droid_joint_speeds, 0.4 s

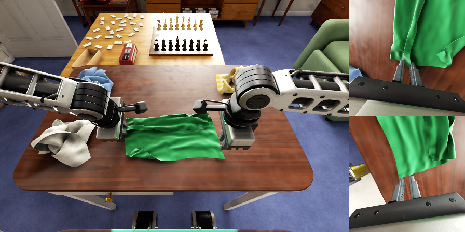R joints 69 46 -87 129 71 -90 -7, 312 -138 856, 0 0 -100, 100 0 0, 14. L joints 94 44 -123 126 55 -64 3, 375 164 822, 28 0 -96, -96 0 -28, 14. Torso joints 396. Base. Head 0 54. Camera 113 0 1259, 58 0 -81, 0 -100 0

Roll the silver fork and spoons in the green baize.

[-0.03, 0.00, -0.03, 0.06, -0.05, 0.00, 0.07, 0.87, 0.13, 0.06, 0.05, 0.07, 0.58, -0.06, -0.25, 0.87, 0.000, 0.000, 0.000, 0.000, 0.00, 0.00]
